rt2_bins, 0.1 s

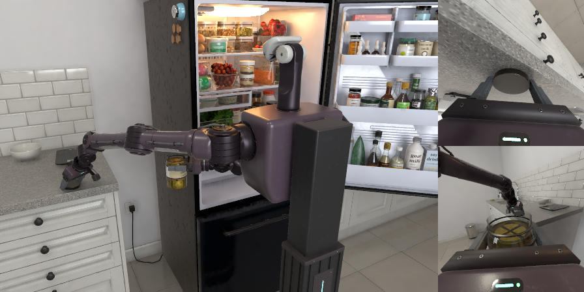R 461 264 1034, 42 91 0, 91 -42 0, 83. L 699 648 929, 51 34 -79, -56 83 0, 78. Camera -762 672 1572, 84 -43 -34, -46 -89 0

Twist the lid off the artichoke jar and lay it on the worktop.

0 128 128 128 128 128 128 85 128 128 126 128 128 128 78
